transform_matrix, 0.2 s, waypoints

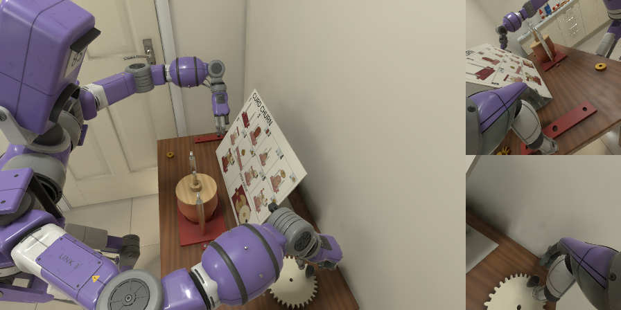R 693 -304 84, -3 -1 -100, 100 1 -3, 45, tips 15 16 124, 23 77 125, 6 77 125, -10 40 66. L 562 325 64, -1 0 -100, -1 100 0, 72, tips 15 -3 124, 23 -90 125, 6 -91 125, -10 -40 66. Base. Camera 431 -579 740, 15 72 -68, 98 -21 0
right matrix: -0.011 0.999 -0.033 0.693 1.000 0.011 -0.005 -0.304 -0.005 -0.033 -0.999 0.084; gripper: 0.045; thumb: 0.015 0.016 0.124; index: 0.023 0.077 0.125; middle: 0.006 0.077 0.125; ring: -0.010 0.040 0.066
left matrix: -1.000 -0.006 -0.008 0.562 -0.006 1.000 0.003 0.325 0.008 0.003 -1.000 0.064; gripper: 0.072; thumb: 0.015 -0.003 0.124; index: 0.023 -0.090 0.125; middle: 0.006 -0.091 0.125; ring: -0.010 -0.040 0.066
base: 0.000 0.000 0.000

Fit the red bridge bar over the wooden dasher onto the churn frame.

right matrix: -0.011 0.999 -0.033 0.693 1.000 0.011 -0.005 -0.304 -0.005 -0.033 -0.999 0.083; gripper: 0.046; thumb: 0.015 0.017 0.124
left matrix: -1.000 0.002 0.000 0.562 0.002 1.000 0.003 0.325 0.000 0.003 -1.000 0.029; gripper: 0.045; thumb: 0.015 -0.017 0.124; index: 0.023 -0.074 0.125; middle: 0.006 -0.076 0.125
